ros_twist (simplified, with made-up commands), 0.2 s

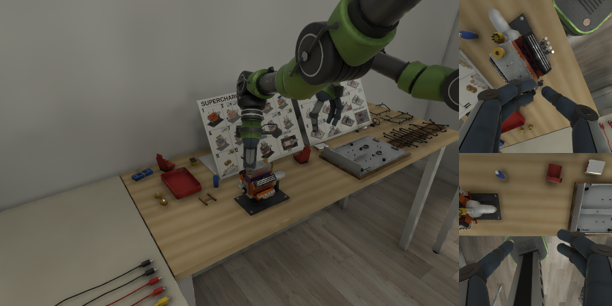R 443 -265 1012, 0 -1 -100, -24 -97 1, 65, tips 0 -42 145, 12 40 146, -12 40 146. L 555 -8 940, 6 -2 -100, -56 83 -5, 10, tips 0 18 146, 12 -9 143, -12 -10 144. Base. Camera 115 615 1421, 55 -67 -50, -78 -62 -3

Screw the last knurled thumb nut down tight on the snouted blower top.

right_twist: {linear: {x: 0.000, y: 0.000, z: 0.000}, angular: {x: 0.00, y: 0.00, z: 0.00}}
right_gripper: {position: 0.065}
right_thumb: {thumb_x: 0.000, thumb_y: 0.000, thumb_z: 0.000}
right_index: {index_x: 0.000, index_y: 0.000, index_z: 0.000}
right_middle: {middle_x: 0.000, middle_y: 0.000, middle_z: 0.000}
left_twist: {linear: {x: 0.003, y: -0.002, z: 0.017}, angular: {x: -0.15, y: 0.00, z: 1.60}}
left_gripper: {position: 0.042}
left_thumb: {thumb_x: 0.000, thumb_y: 0.000, thumb_z: 0.000}
left_index: {index_x: 0.000, index_y: -0.020, index_z: 0.002}
left_middle: {middle_x: 0.000, middle_y: -0.016, middle_z: 0.001}
cmd_vel: {linear: {x: 0.000, y: 0.000}, angular: {z: 0.00}}
